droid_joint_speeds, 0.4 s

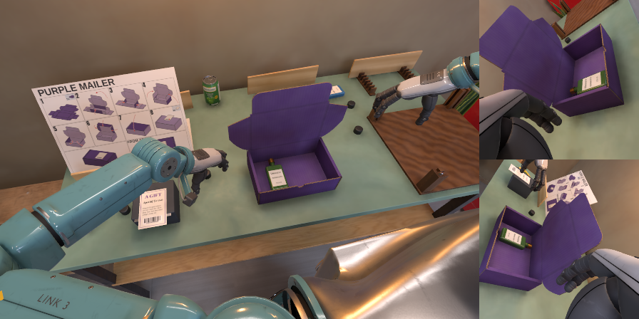R joints 55 67 -43 121 83 -68 -10, 436 -248 1053, 7 -5 -100, 58 82 0, 83, tips 15 -3 125, 21 95 126, 4 96 125. L joints 88 71 -101 117 80 -37 -10, 439 251 953, 7 4 -100, -57 82 0, 84, tips 15 3 124, 21 -96 125, 4 -96 126. Torso joints 350. Base. Camera 73 238 1517, 58 -11 -81, -23 -97 -4

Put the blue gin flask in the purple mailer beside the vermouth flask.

[0.01, -0.01, 0.00, 0.01, -0.01, -0.01, 0.02, 0.13, 0.000, 0.000, 0.000, 0.000, 0.000, 0.000, 0.000, 0.000, 0.000, 0.00, 0.01, 0.00, 0.00, 0.02, 0.01, -0.02, 0.13, 0.000, 0.000, 0.000, 0.000, 0.000, 0.000, 0.000, 0.000, 0.000, 0.000, 0.058, -0.192, 0.478]
